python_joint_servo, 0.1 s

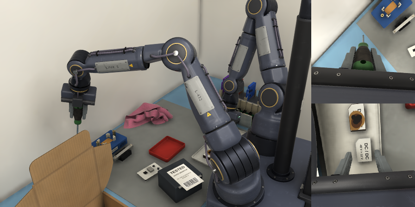R joints 18 26 2 145 -9 7 90, 262 -176 45, 4 33 -94, 99 -12 0, 50. L joints -35 51 -70 66 38 68 100, 628 244 275, 29 -3 -96, -78 -58 -22, 32. Torso joints 579. Base. Camera -202 952 939, 49 -70 -52, -83 -55 -5
right.servo_j([0.306, 0.453, 0.042, 2.529, -0.164, 0.117, 1.572])
right.gripper.move(0.050)
left.servo_j([-0.611, 0.895, -1.223, 1.144, 0.659, 1.191, 1.751])
left.gripper.move(0.032)
torso.move(0.579)
base.move(0.000, 0.000, 0.000)

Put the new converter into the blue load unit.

right.servo_j([0.294, 0.478, 0.032, 2.526, -0.164, 0.094, 1.576])
left.gripper.move(0.000)
